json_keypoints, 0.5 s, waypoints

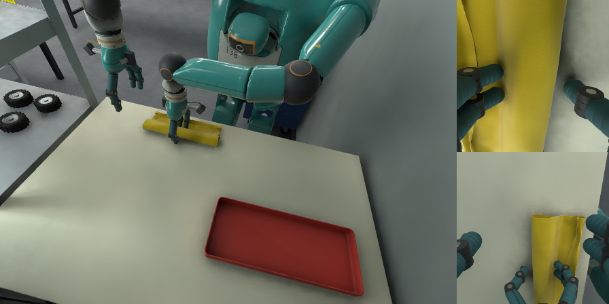R 398 -256 138, 0 0 -100, -97 -22 0, 92, tips 0 -55 146, 12 54 147, -12 54 147. L 355 -118 17, -3 -1 -100, 97 23 -3, 53, tips 0 36 145, 12 -34 147, -12 -33 147. Base. Camera 779 182 552, -61 -18 -77, -40 91 11
{"right": {"points": [397.7, -255.7, 258.3, 452.2, -243.4, 138.3, 343.1, -268.6, 138.4], "thumb": [0.0, -55.1, 145.6], "index": [11.5, 54.0, 146.9], "middle": [-11.5, 54.0, 146.7]}, "left": {"points": [358.3, -116.8, 136.9, 390.6, -110.0, 15.9, 319.9, -126.7, 17.9], "thumb": [0.0, 36.3, 145.2], "index": [11.5, -33.5, 146.7], "middle": [-11.5, -33.4, 146.8]}, "base": [0.0, 0.0, 0.000]}

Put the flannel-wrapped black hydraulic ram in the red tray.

{"right": {"points": [397.9, -255.9, 258.7, 452.8, -243.5, 138.7, 343.1, -268.8, 138.8], "thumb": [0.0, -55.3, 145.6], "index": [11.5, 53.8, 146.7], "middle": [-11.5, 54.3, 146.7]}, "left": {"points": [358.3, -116.8, 133.6, 368.9, -115.0, 13.1, 338.8, -122.0, 14.3], "thumb": [0.0, 18.3, 145.3], "index": [11.5, -17.8, 146.7], "middle": [-11.5, -17.8, 146.8]}, "base": [0.1, 0.1, 0.000]}
